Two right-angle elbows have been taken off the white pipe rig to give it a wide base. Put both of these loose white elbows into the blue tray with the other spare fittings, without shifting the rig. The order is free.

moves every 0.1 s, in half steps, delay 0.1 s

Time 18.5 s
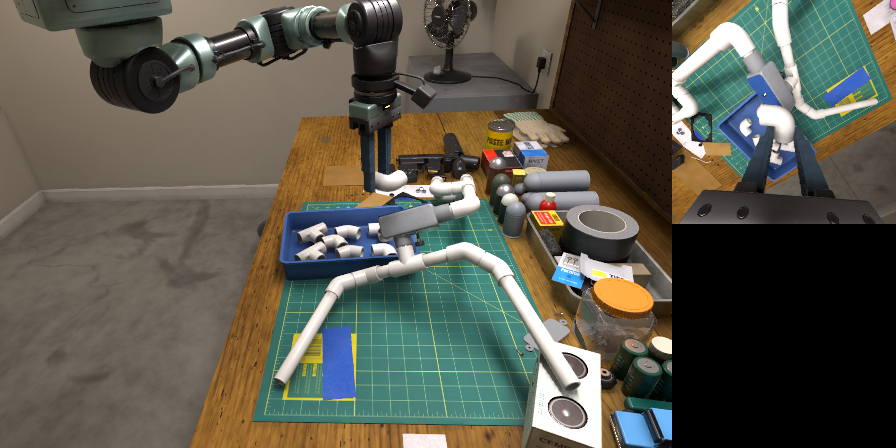C533 R513589416500600500430500429027e467538478

R482566576500516500500
R483574570500514500500
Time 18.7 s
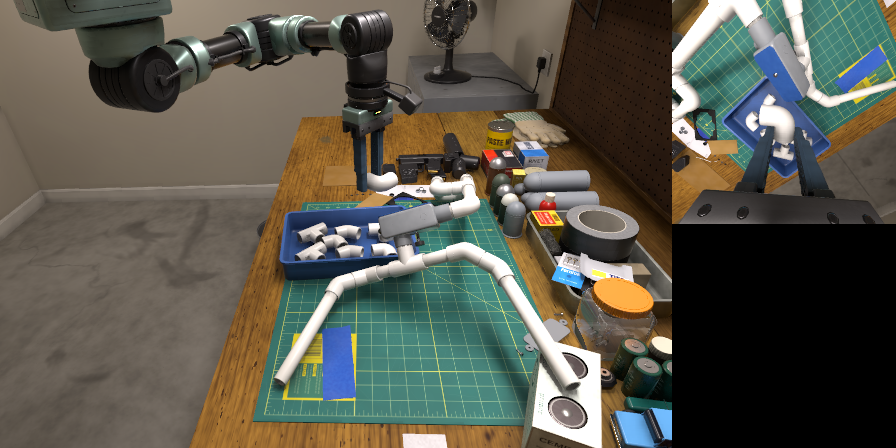C533 R510598427500600500425500434027e459542482

R486582562500514500500
R489588549500512500500
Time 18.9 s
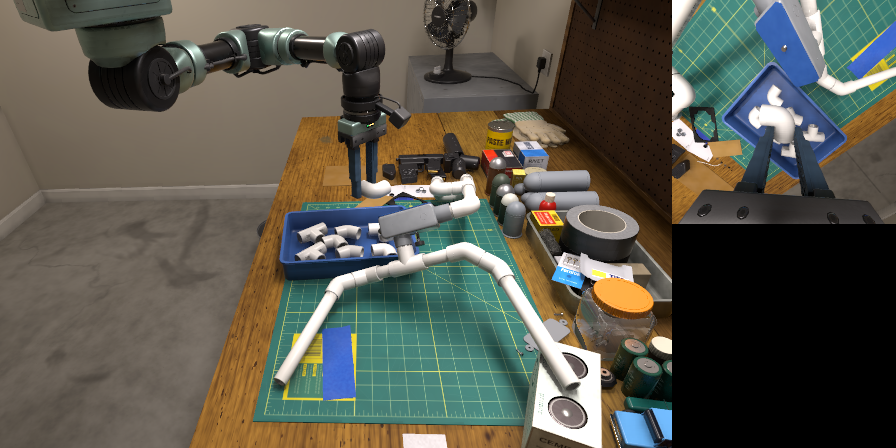C533 R509608434500600500421500439027e453546485

R492590537500510500500
R494582525501508498500e477542500
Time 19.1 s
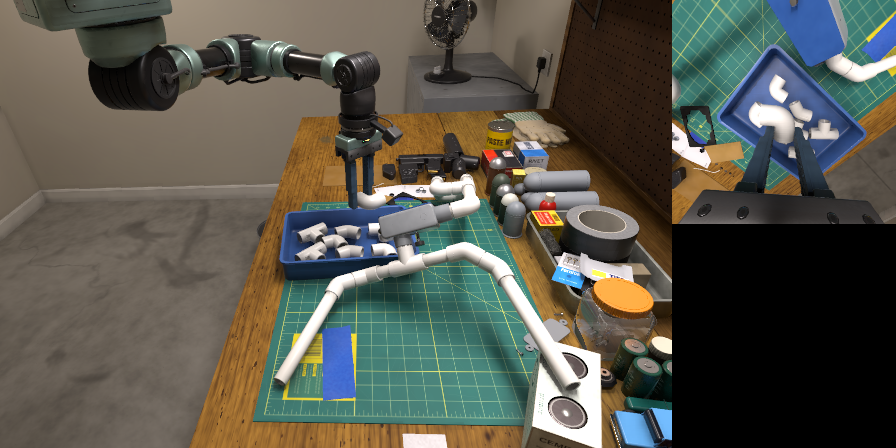C533 R508615437500600500419500441027e449551485

R497566512501506498500
R500542504
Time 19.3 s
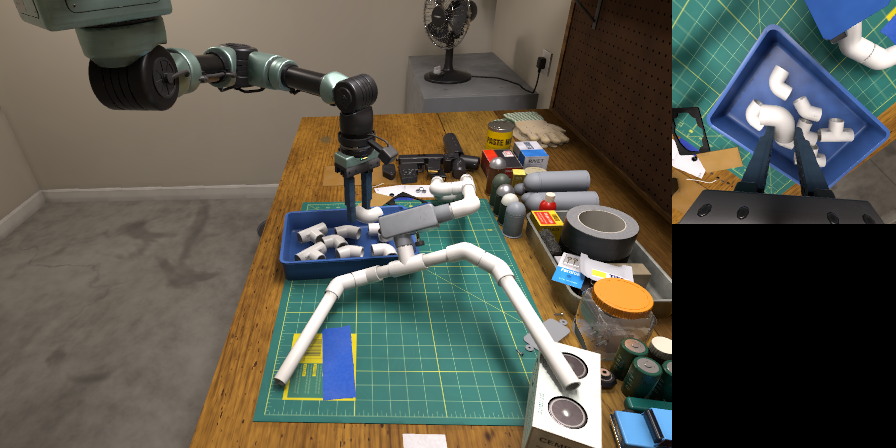C533 R507626440500600500417500444027e447555485

R500518500
hold
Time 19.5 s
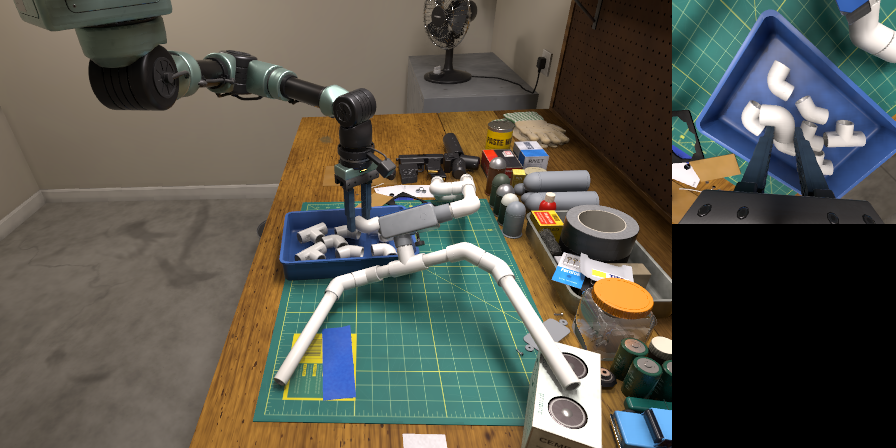C533 R507628440500600500417500444027e447556485

hold
hold
hold
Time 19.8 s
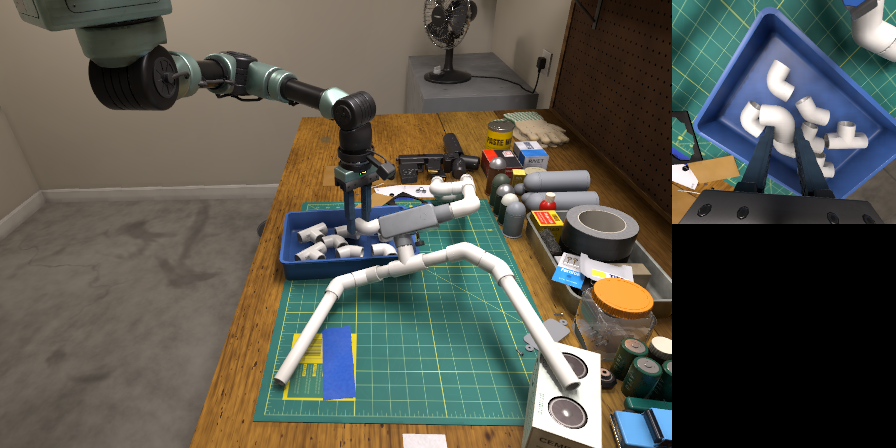C533 R507628440500600500417500444027e447556485

R500502500
R499506502500502500500
R499510502
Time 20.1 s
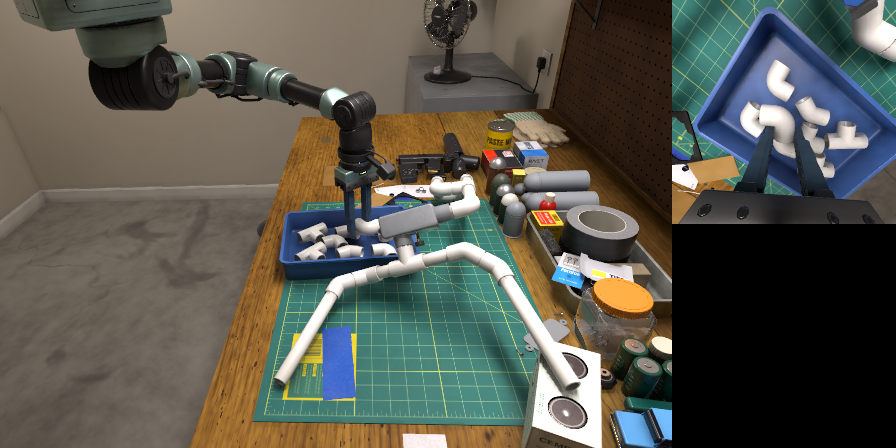C533 R507629440500600500417500445027e447556485

R499512502
R500512500
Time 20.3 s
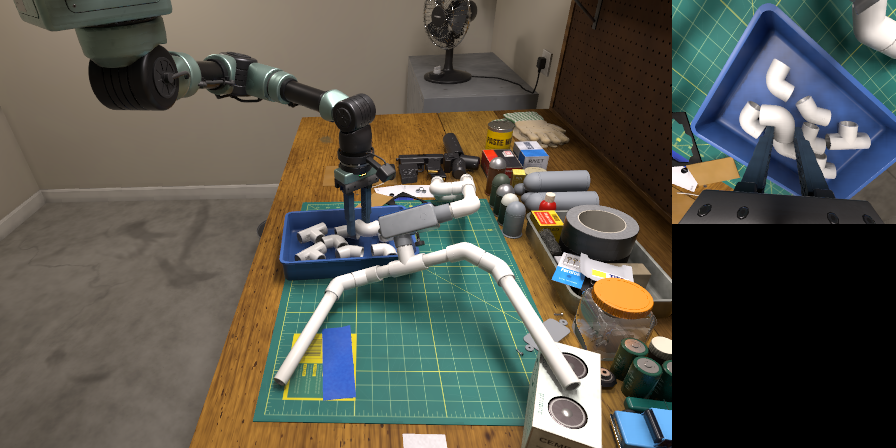C533 R507630440500600500417500445027e447557485

R500512500
R500510500
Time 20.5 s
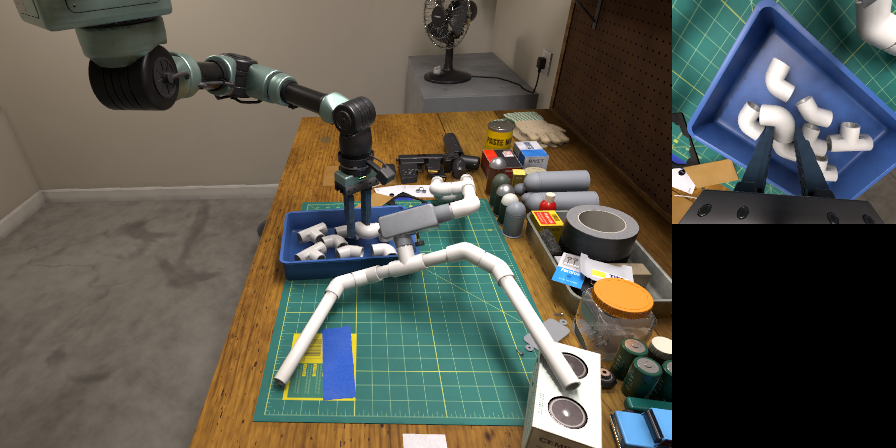C533 R507631440500600500417500445027e447557485

R500510500
R500512500
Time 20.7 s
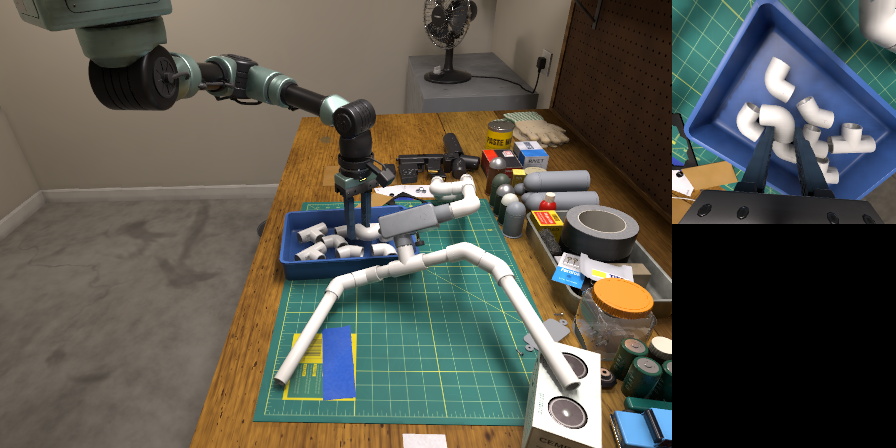C533 R507633440500600500417500445027e447558485

R500512500
R500510500
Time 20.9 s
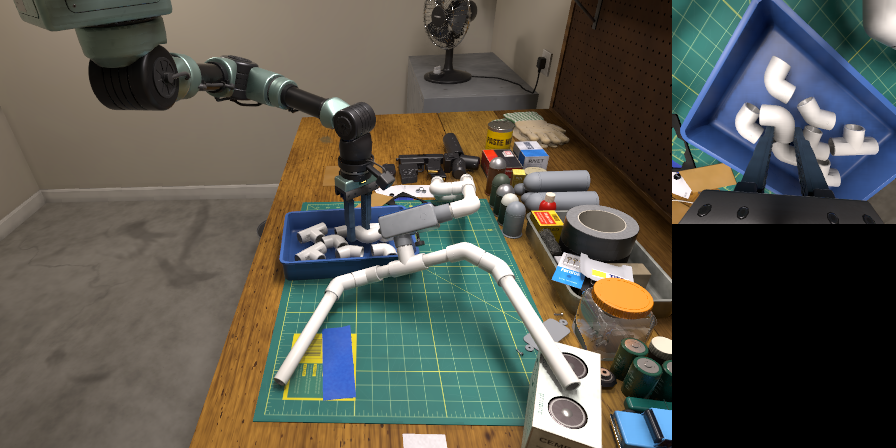C533 R507634440500600500417500445027e447558484

R500510500
R500510500
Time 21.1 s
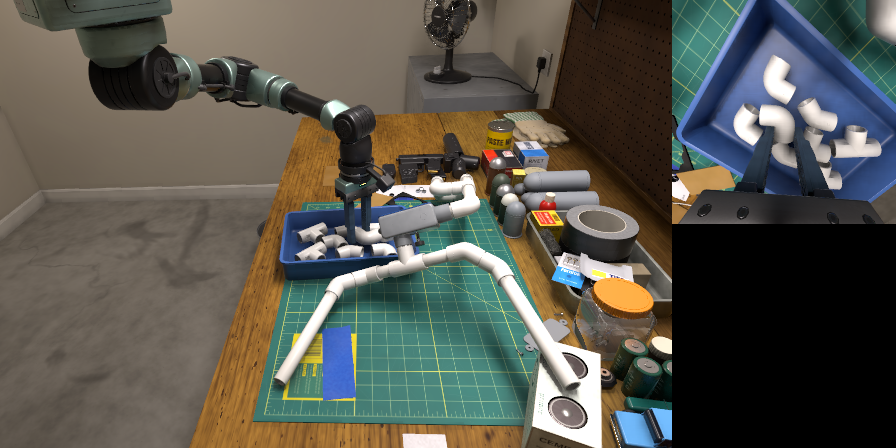C533 R507635440500600500417500445027e447559484

R500510500
R500510500
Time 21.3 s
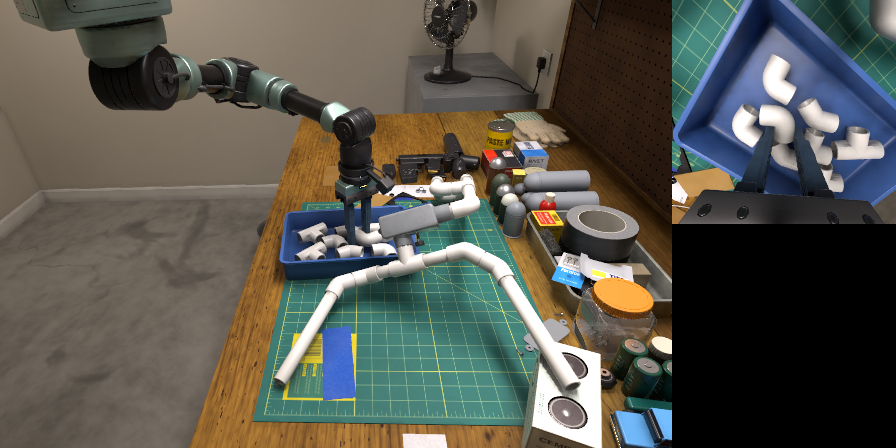C533 R507636440500600500417500445027e447559484

R500508500
hold
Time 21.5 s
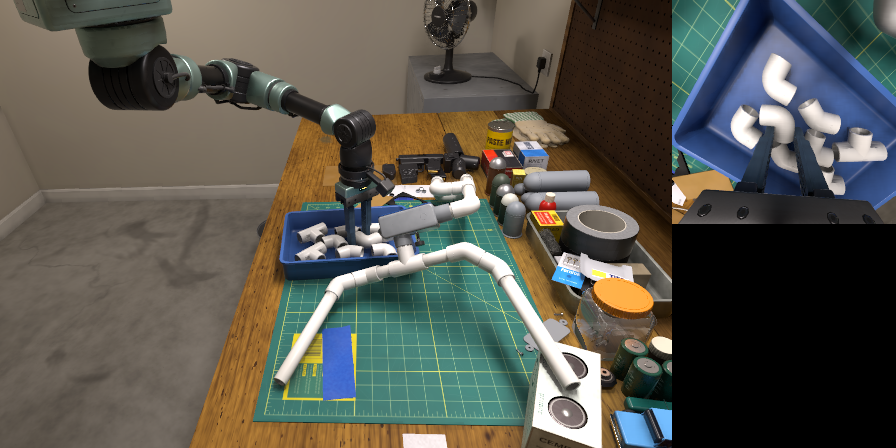C533 R507637440500600500417500445027e447560484

hold
hold
R500500500500500500514
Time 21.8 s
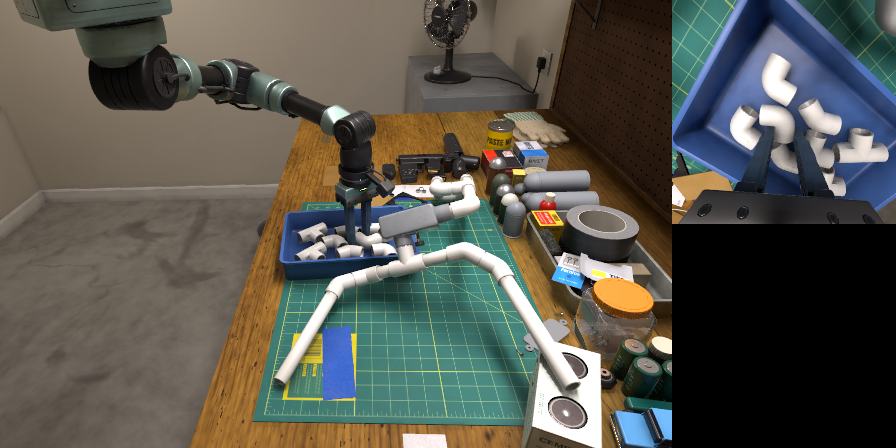C533 R507637440500600500417500445027e447560484

R500500500500500500507
hold
